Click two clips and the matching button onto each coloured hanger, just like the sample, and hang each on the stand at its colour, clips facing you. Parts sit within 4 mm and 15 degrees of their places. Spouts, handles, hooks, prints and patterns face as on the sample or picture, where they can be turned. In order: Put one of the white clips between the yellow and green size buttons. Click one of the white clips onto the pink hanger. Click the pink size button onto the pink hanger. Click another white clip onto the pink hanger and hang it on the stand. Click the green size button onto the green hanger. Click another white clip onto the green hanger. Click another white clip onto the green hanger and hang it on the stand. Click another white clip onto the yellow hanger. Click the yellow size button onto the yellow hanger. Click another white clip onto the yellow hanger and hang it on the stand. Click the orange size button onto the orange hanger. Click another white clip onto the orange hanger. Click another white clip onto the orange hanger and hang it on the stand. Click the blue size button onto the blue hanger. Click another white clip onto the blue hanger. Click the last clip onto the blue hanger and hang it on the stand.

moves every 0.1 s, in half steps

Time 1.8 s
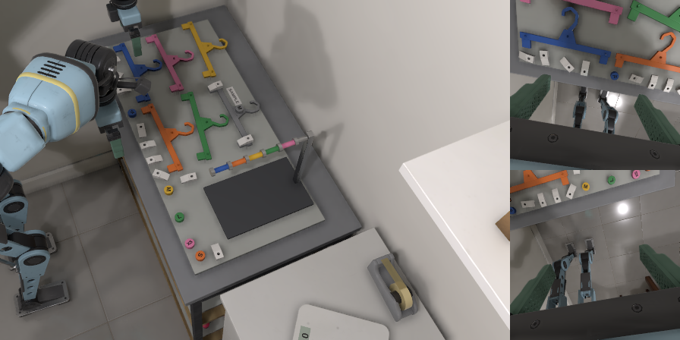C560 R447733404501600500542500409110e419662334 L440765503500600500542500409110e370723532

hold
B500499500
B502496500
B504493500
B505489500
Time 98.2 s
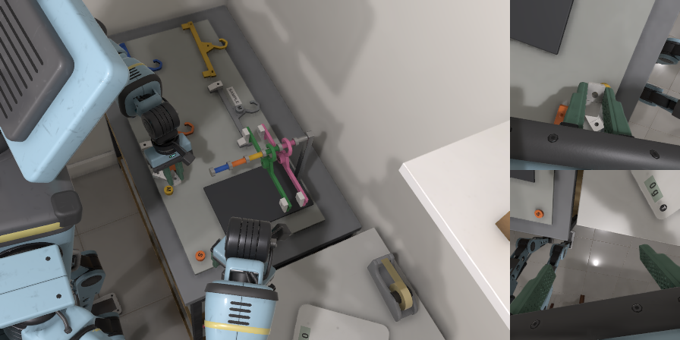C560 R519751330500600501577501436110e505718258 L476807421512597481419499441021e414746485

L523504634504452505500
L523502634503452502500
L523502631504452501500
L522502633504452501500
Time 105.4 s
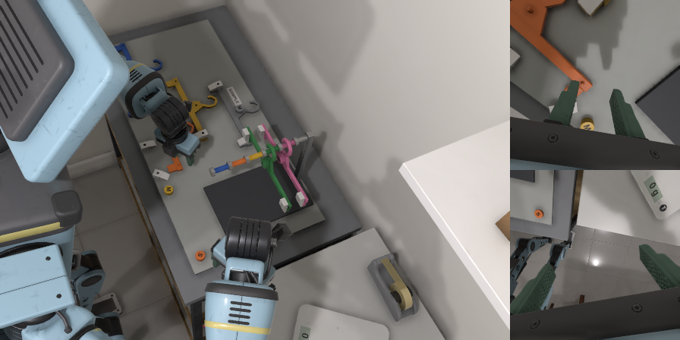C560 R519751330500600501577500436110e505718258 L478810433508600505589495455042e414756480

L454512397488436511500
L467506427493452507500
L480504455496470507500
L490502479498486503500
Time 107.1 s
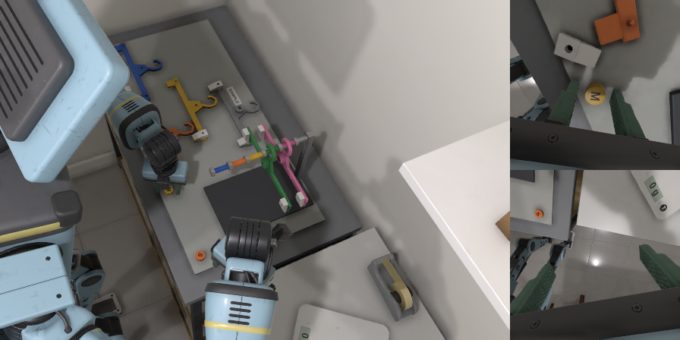C560 R519751330500600501577501436110e505718258 L470821417500600500600500492042e414768470

hold
hold
hold
hold
hold
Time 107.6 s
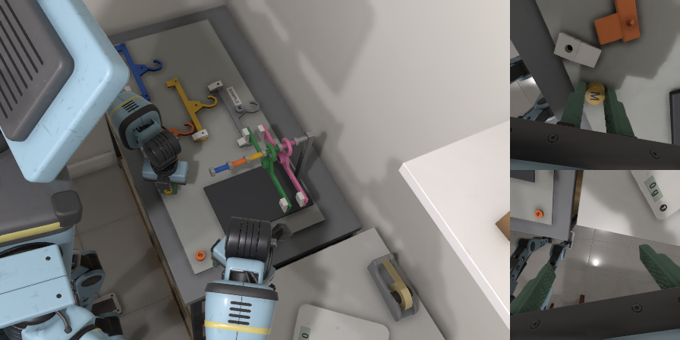C560 R519751330500600501577501436110e505718258 L470821417500600500600500492025e414768469

L500486500e507490507
L501466503
L504444522500496500500
L508432546499492502500
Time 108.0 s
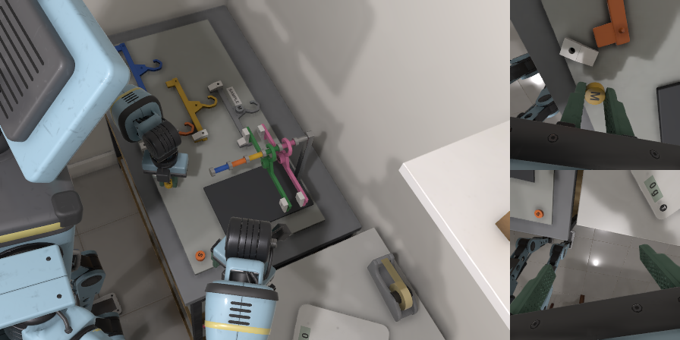C560 R519751330500600501577501436110e505719258 L470814418500600500600500493025e415765472

L516452581499486502500
L522484611499482502500
L524502625500480500500
L523504627501480498500e470468538
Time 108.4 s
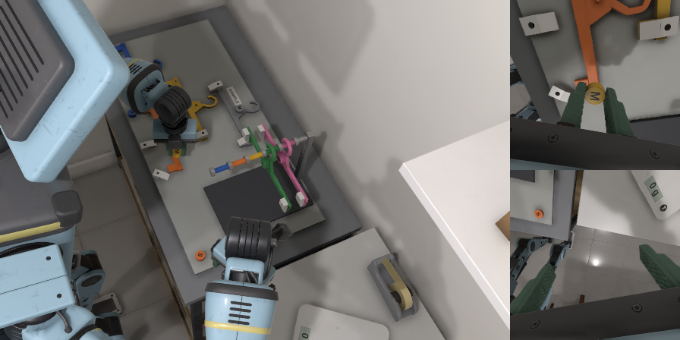C560 R519751331500600501577501436110e505719258 L475808443500600499600500507025e409759480

L524504625503480499500
L524504625502478501500
L524504625500478500500
L523504624500480500500
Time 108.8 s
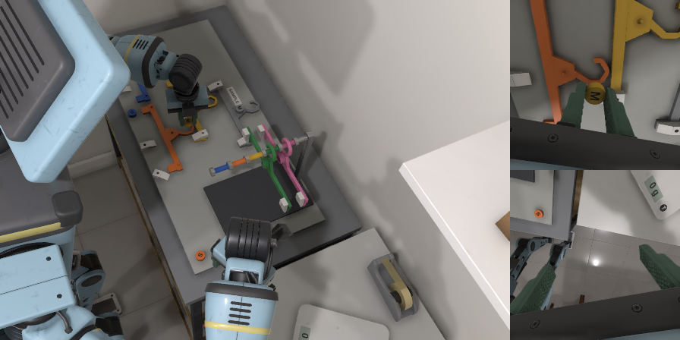C560 R519751330500600501577501436110e505719258 L480809470499600499597501523025e405753486

L521504615500482500500
L519504604501482498500
L513502574503488499500
L509502544503492499500
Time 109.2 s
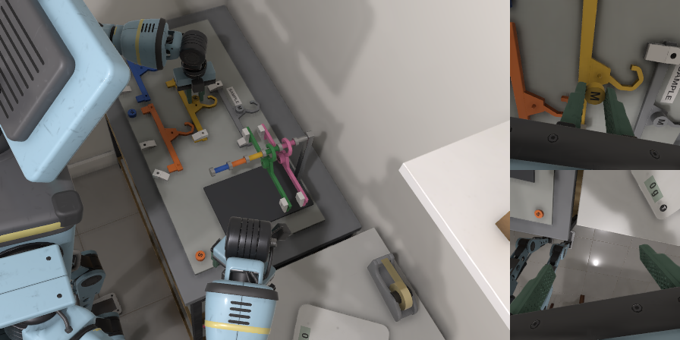C560 R519751330500600500577501436110e505719258 L484810490499600500594501534025e407750487

L507500519
L501500506
hold
hold
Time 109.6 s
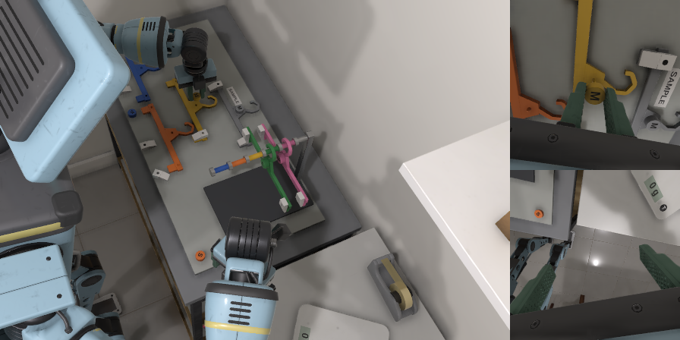C560 R519751330500600501577501436110e505719258 L484810491500600500594500535025e408750487

L499510497499500502500
L499520497e504500498
L501526496
L499526497498500499500
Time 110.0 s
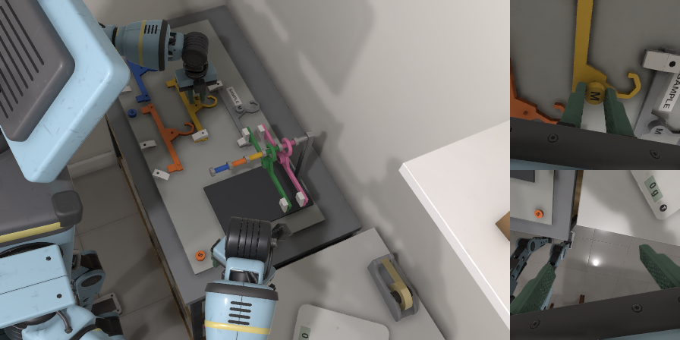C560 R519751330500600501577501436110e505719258 L484814491499600500594501535025e408750486

L497524498
L498518503
L501516503
L500518500
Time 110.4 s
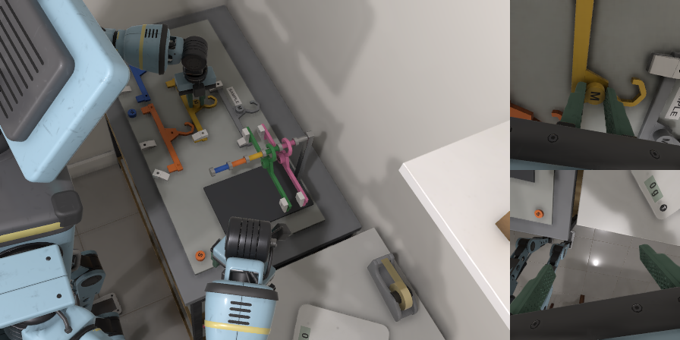C560 R519751330500600501577501436110e505719258 L484818491499600499594501535025e408752485

L498512499
hold
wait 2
L498502499
L499500497499502502510
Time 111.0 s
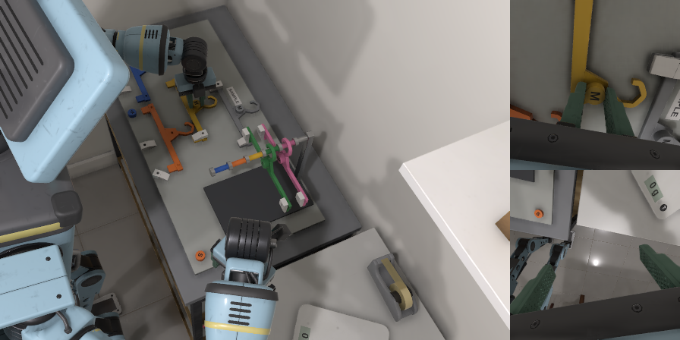C560 R519751330500600500577501436110e505719258 L484819491499600499594501535025e408752485

L499498497500502500507
L500498500500500500500
hold
L500498500
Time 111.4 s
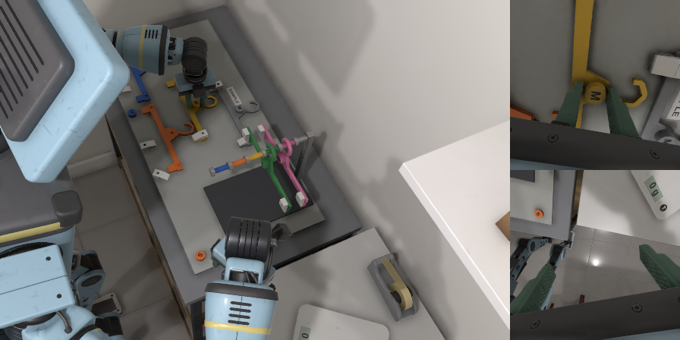C560 R519751330500600501577501436110e505719258 L484818491499600499594501534032e408752485

L501492498
L500486500
L499482502
L499482502
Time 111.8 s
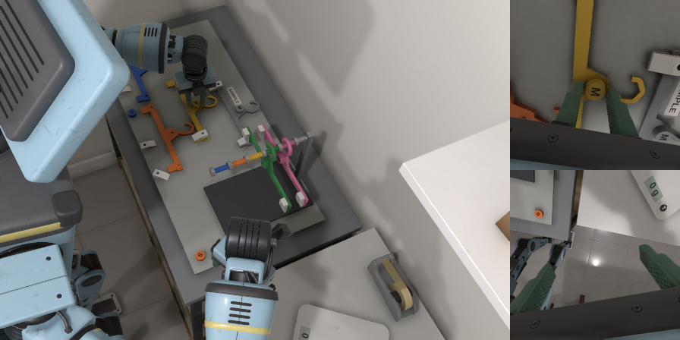C560 R519751330500600501577501436110e505719258 L484816491499600499594501534032e408751486

hold
hold
L500500500500500500469
hold
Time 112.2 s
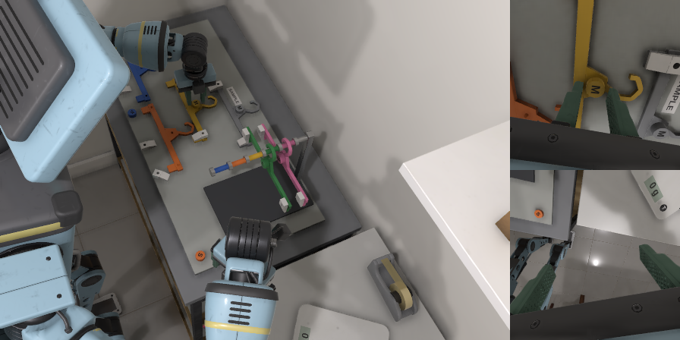C560 R519751330500600501577501436110e505719258 L484815491499600499594501534032e408751486

hold
hold
hold
hold
L500502500
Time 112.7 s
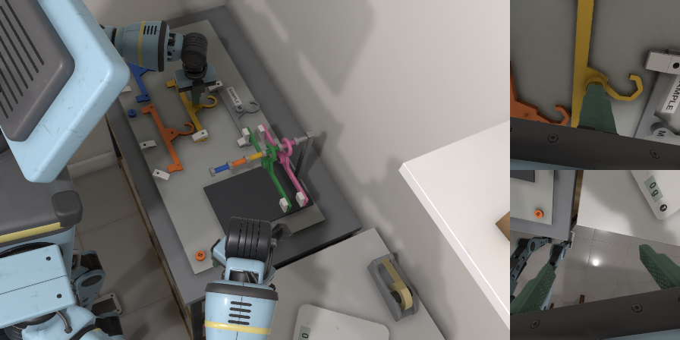C560 R519751330500600501577501436110e505719258 L484814491499600499594501534000e408751486

L500508500
L500516500
L500520500
L500522500
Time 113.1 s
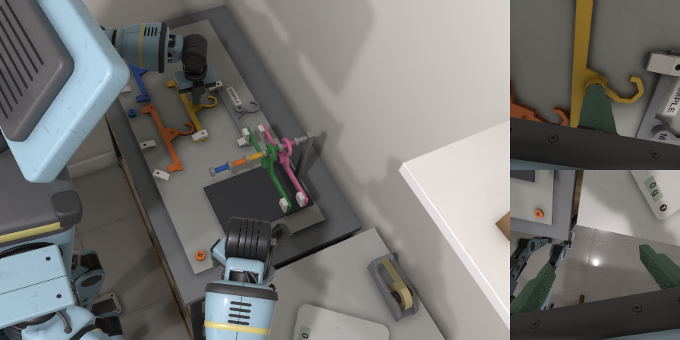C560 R519751330500600501577501436110e505718258 L484816491499600499594501534000e408751485

L498530499
L498538499
hold
hold
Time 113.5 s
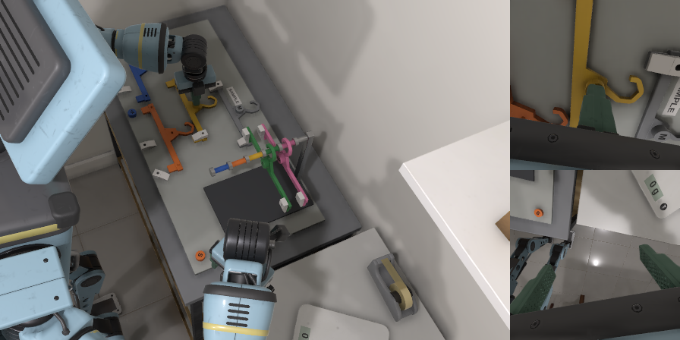C560 R519751330500600501577501436110e505719258 L484816491500600499594501534000e408752485

hold
hold
L498522499
L498508499
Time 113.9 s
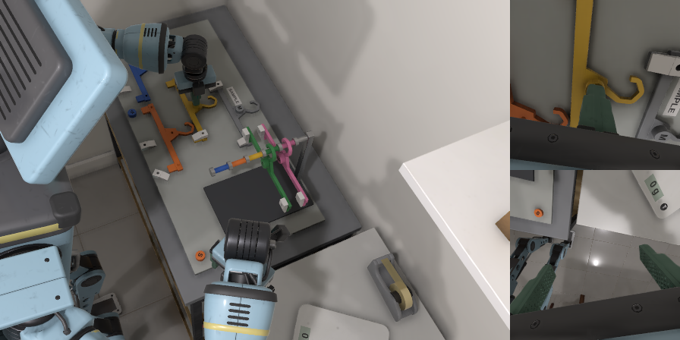C560 R519752330500600500577501436110e505719258 L484816491499600499594501534000e408752485

L501494498
L501480498
L500480500
L498490499
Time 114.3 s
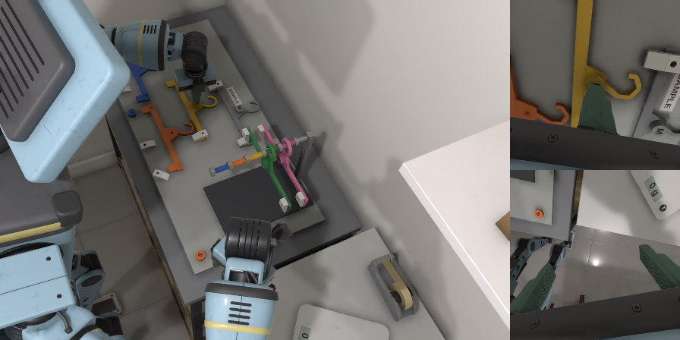C560 R519751330500600501577500436110e505719258 L484813491499600499594501534000e408751486

hold
hold
L495502504500510500537
L487502505500522500500
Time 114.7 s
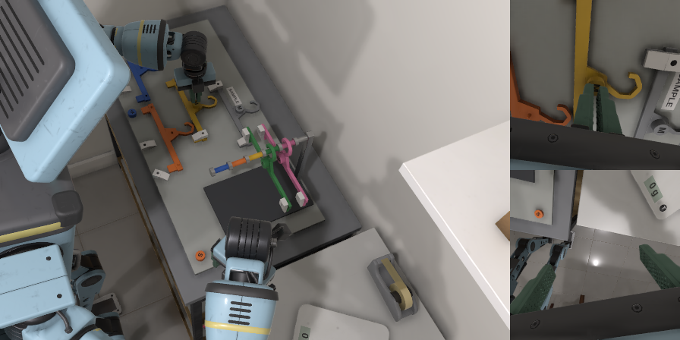C560 R519751330500600501577501436110e505719258 L483813491499600499596501529013e407751486

L473500508500542500500e474486517
L462500510500562500500
L453500516500576500500
L450500517500586500500
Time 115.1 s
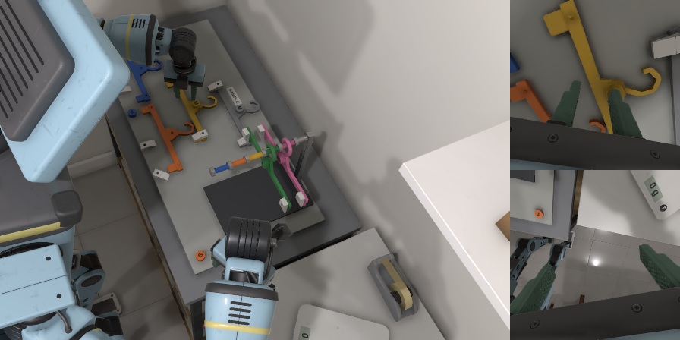C560 R519751330500600501577501436110e505719258 L475813494499600500598501482037e400748490

L447500518500588500500
L447500518500588500500
L447498518499588502500
L450498517499588502500
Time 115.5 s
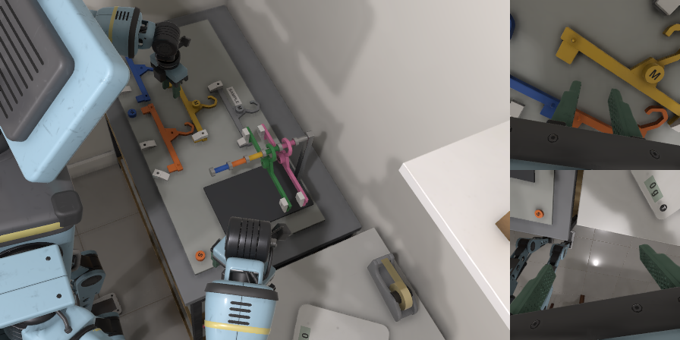C560 R519751330500600501577501436110e505719258 L465812497499600500572500431037e389744494

L447500518500588500500e454472515
L447500518500588500500e455470513
L449498519500588500500e456472509
L448498516500588500500e457474507
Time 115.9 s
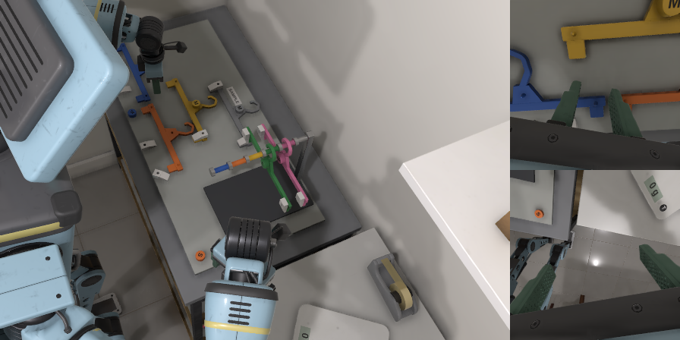C560 R519751330500600501577501436110e505718258 L452812502500600500506500400037e379738497

L447500518500588500500
L448500516500588500500
L449498519500590500500
L447498518502588501500
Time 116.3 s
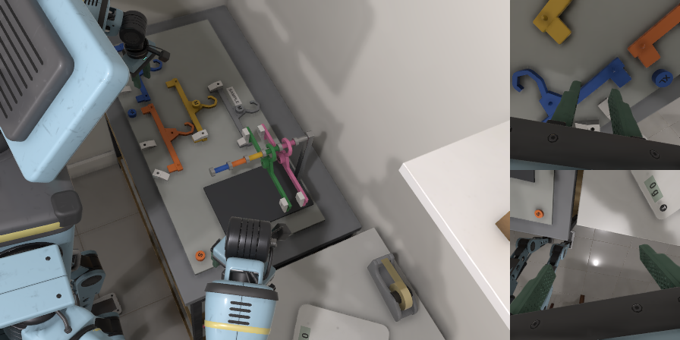C560 R519751330500600501577501436110e505718258 L441812505500600499444499417037e370732497

L447498518502588501500
L447500518500588500500
L449500519499588502500
L450498517500588500500
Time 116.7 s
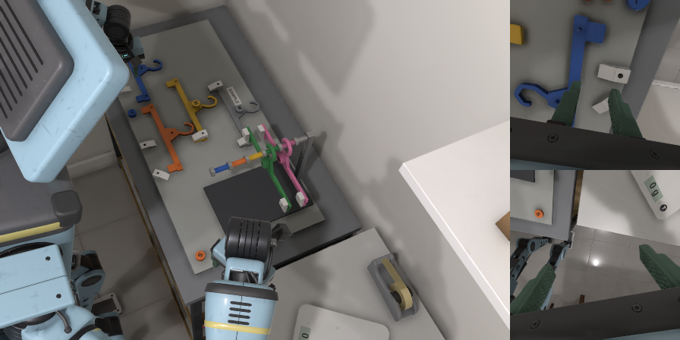C560 R519751330500600501577501436110e505718258 L430811509500600499405499469037e361726497

L453498516500582500500
L457498514502572501500
L469500510502552501500
L482500505500532500500
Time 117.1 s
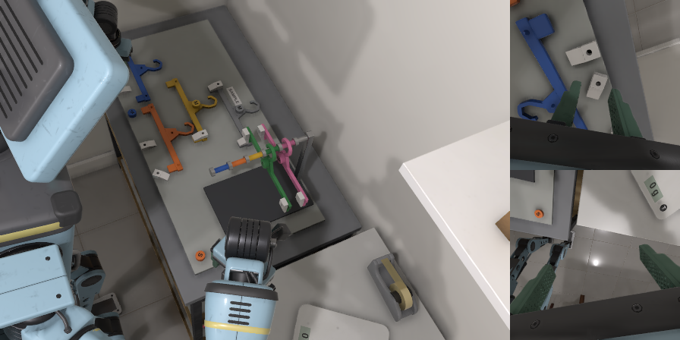C560 R519751330500600501577501436110e505718258 L422811512500600500401500515037e355721496

L493500503500516500500
hold
L500500500
hold
L500502500
L499510502
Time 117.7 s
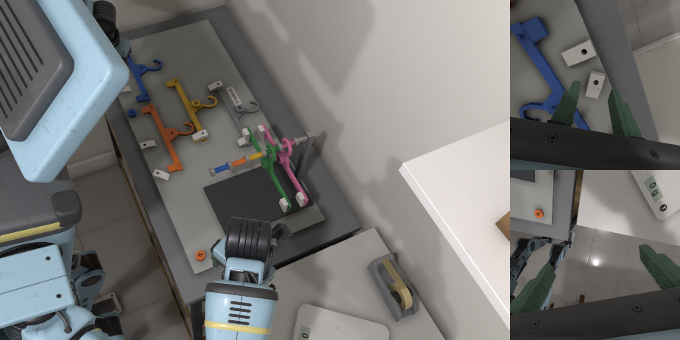C560 R519751330500600501577501436110e505718258 L421811512500600500402500519037e355721496

L497520501
L497532501
L498540499
L499534502
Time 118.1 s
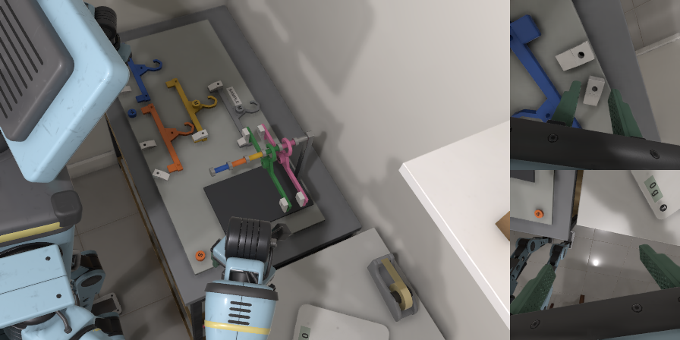C560 R519751330500600501577501436110e505718258 L421817512500600500402500519037e356723496

L500524500
L500512500
hold
hold
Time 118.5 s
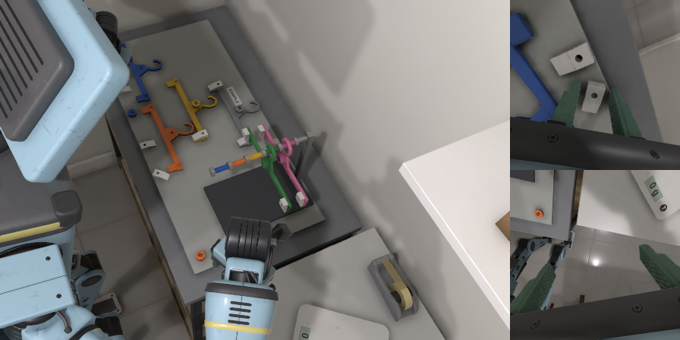C560 R519751330500600501577501436110e505718258 L420821512500600500402500519037e357725496

L500500500501500498463
hold
hold
hold
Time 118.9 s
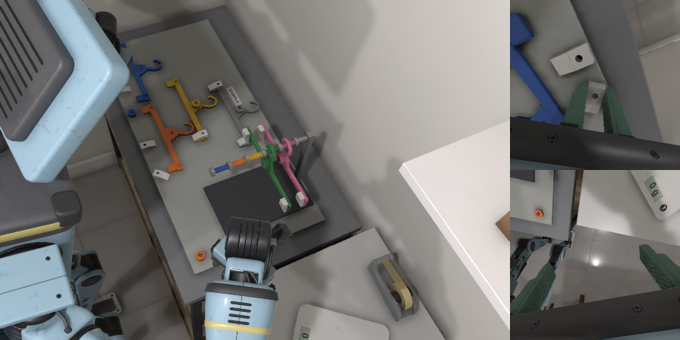C560 R519751330500600501577501436110e505718258 L420821512500600500402500519021e357725496

hold
hold
L500484500
L502466501500496500500
L513442502500482500500
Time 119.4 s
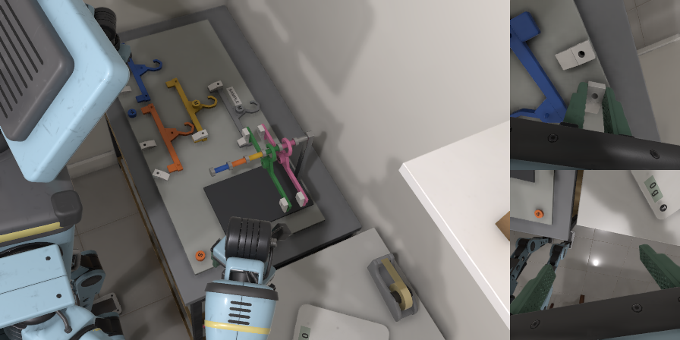C560 R519751330500600500577501436110e505718258 L421816512500600501401500516021e356723496

L526432498497466501500
L542452502497440501500
L557486502497420501500e540524508
L565502503500412500500
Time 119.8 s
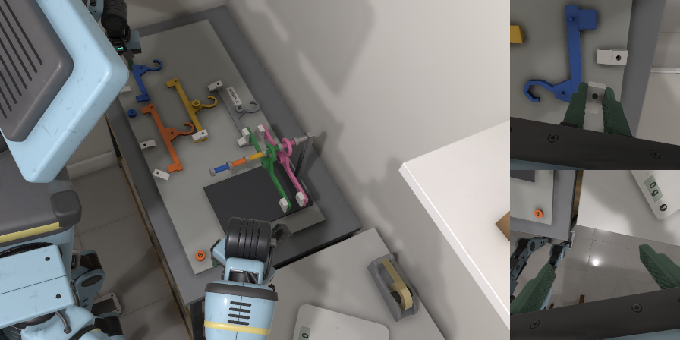C560 R519751330500600500577500436110e505718258 L431808513500600499405500468021e359724497

L567502504500410500500
L564504502500410500500
L563504504500410500500
L564504505500410500500
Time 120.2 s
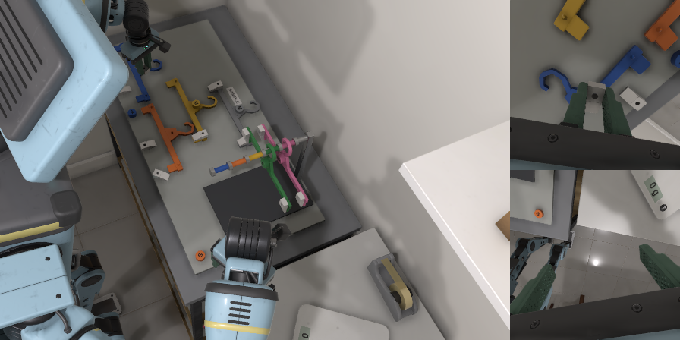C560 R519751330500600500577501436110e505718258 L445808513499600499446499416021e371732498

L565504503500410500500
L565504503500410500500e561524495
L563504504500410500500e562520494
L558502503500416500500e559518491
